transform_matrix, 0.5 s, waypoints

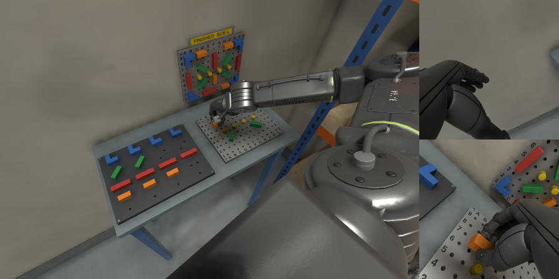R 460 -361 959, -1 0 -100, 99 -14 -1, 10, tips 13 28 104, 20 51 105, 5 51 105, -9 36 47, -18 35 42. L 460 220 1209, 0 0 -100, -100 0 0, 81, tips 13 10 103, 18 -89 104, 3 -90 105, -11 -90 102, -24 -88 86. Base. Head -38 53. Camera 111 -47 1481, 47 -37 -80, -62 -78 0
right matrix: 0.141 0.990 -0.007 0.460 0.990 -0.141 0.003 -0.361 0.002 -0.007 -1.000 0.959; gripper: 0.010; thumb: 0.013 0.028 0.104; index: 0.020 0.051 0.105; middle: 0.005 0.051 0.105; ring: -0.009 0.036 0.047; little: -0.018 0.035 0.042
left matrix: 0.000 -1.000 -0.002 0.460 -1.000 0.000 0.001 0.220 -0.001 0.002 -1.000 1.209; gripper: 0.081; thumb: 0.013 0.010 0.103; index: 0.018 -0.089 0.104; middle: 0.003 -0.090 0.105; ring: -0.011 -0.090 0.102; little: -0.024 -0.088 0.086
base: 0.000 0.000 0.000
head: -0.672 0.924

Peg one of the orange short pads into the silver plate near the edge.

right matrix: 0.143 0.990 -0.002 0.504 0.990 -0.143 0.000 -0.483 0.000 -0.002 -1.000 0.955; gripper: 0.000; thumb: 0.014 0.044 0.098; index: 0.018 0.042 0.102; middle: 0.005 0.042 0.101
left matrix: 0.000 -1.000 -0.001 0.460 -1.000 0.000 0.001 0.220 -0.001 0.001 -1.000 1.209
